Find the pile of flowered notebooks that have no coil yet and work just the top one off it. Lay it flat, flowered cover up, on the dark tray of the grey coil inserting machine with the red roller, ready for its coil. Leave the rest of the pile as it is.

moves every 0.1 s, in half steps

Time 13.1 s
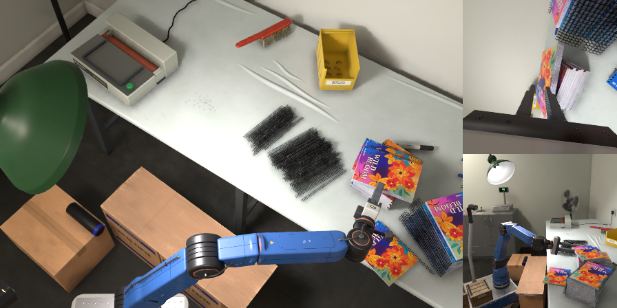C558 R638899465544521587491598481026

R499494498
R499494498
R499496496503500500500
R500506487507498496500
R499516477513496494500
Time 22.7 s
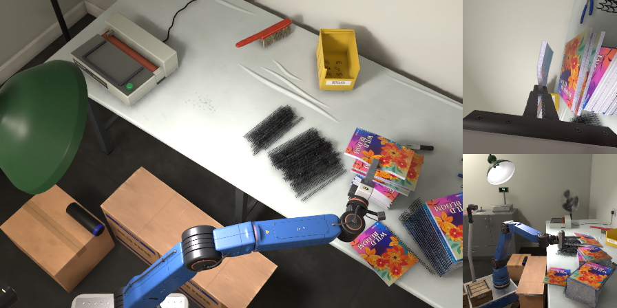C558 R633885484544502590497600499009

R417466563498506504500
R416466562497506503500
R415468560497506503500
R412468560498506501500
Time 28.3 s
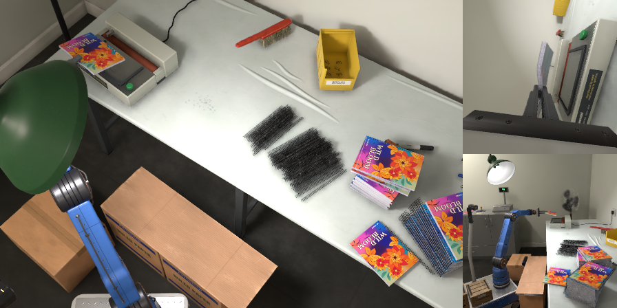C558 R349890607565499576501600500009

R503494497
hold
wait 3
R506494498
R507494499
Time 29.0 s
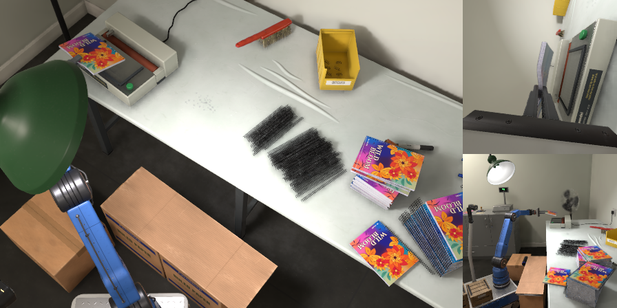C558 R348890607565499576501600500009

hold
hold
hold
R511510501498500501500
R522528507497498503500
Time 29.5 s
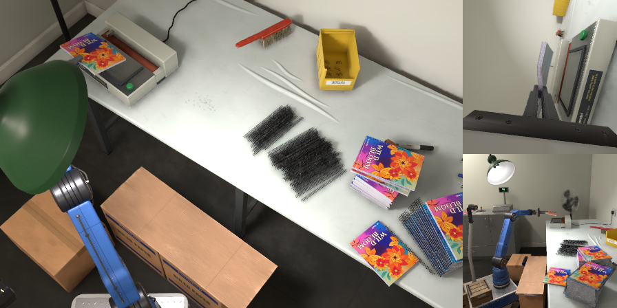C558 R349890607565500576500600500009

R529542512495496504500
R532548512495498504500
R530546511495498504500
R521542509
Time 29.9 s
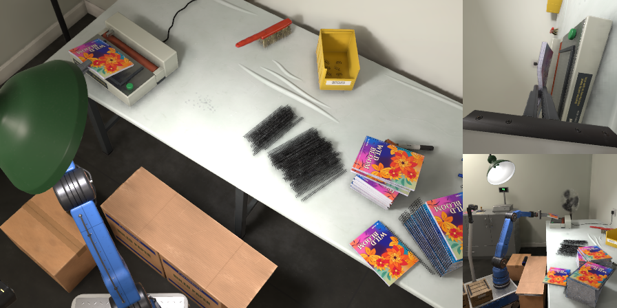C558 R356902611564505577497600496009

R510534502
R503534500
R502528499
R502526499
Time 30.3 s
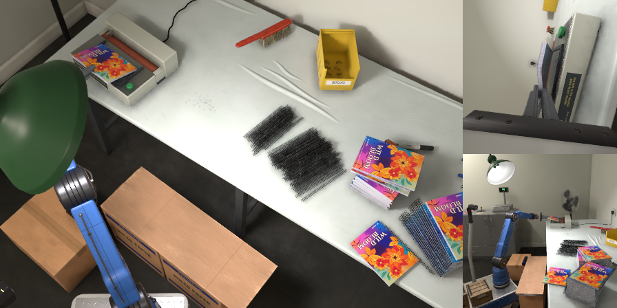C558 R357910611563505577497600496009

R502524499
R500522497
R500520497
R500518497500500500516
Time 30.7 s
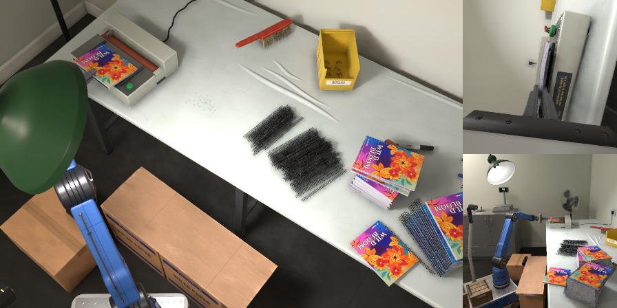C558 R358916611563505577497600496009

R502510499
hold
hold
hold
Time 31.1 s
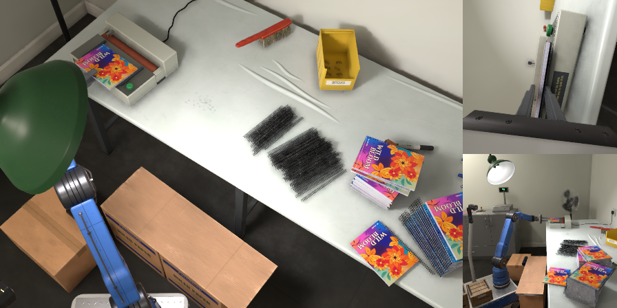C558 R358917611563505577497600496026

hold
R497496497
R490496485
R479496473
